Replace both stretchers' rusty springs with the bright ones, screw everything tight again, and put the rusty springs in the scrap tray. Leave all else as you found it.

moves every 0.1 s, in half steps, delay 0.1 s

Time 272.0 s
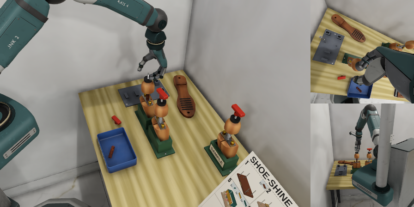C544 R503662465441581496581559508042t515517624i521574625m504574625e446560417

R492524498498384504500i501516500
R492524495496384505500i501516500
R492524495496382505500i501517500
R494524494496382505500m500517502
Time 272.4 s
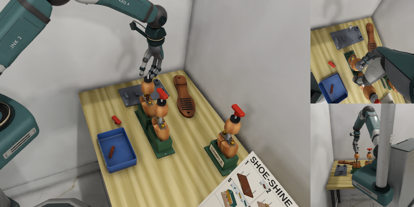C544 R503661463466581453548558565043t515517624i521575625m504575625e447562420

R495524492495382503500i500516501
R496524490495382503500
R497526492495382503500
R500526493495384503500
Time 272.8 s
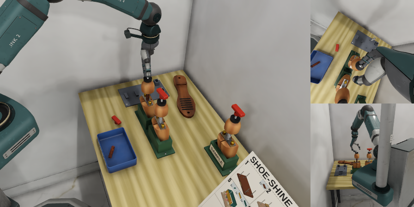C544 R504661463515581443483559579044t515517624i521576625m504577626e444561421

R503526493495384503500
R505526492495382503500
R505526492495382503500i500516500
R506526494497384502500
